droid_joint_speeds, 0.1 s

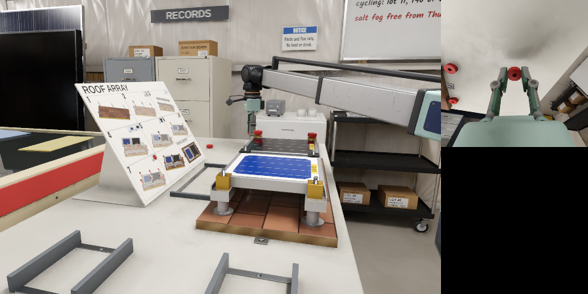R joints -53 97 257 257 0 -97 114, 627 775 944, 0 0 -100, 87 49 0, 27. Torso joints 557. Base. Camera -542 378 1157, 89 41 -22, 42 -91 0

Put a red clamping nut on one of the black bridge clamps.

[-0.09, 0.12, -0.056, -0.056, 0.00, -0.12, -1.70, 0.84, 0.000, 0.000, 0.000, 0.00]
